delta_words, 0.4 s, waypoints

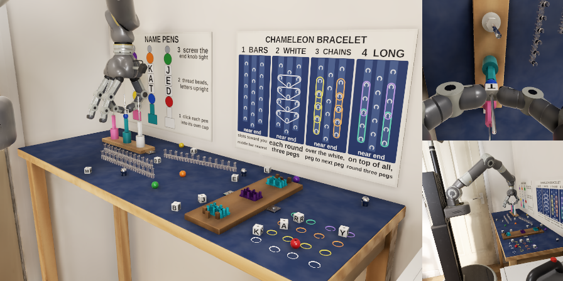R -268 225 1173, -3 100 -3, -70 -4 -71, 9, tips 0 -18 157, 30 94 176, 0 14 160, -30 100 174. Base. Camera 336, 0 26 97, 100 0 0

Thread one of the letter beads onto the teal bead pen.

R down 1 open 1t500499500i500501500m500501500r500500501 B500500500
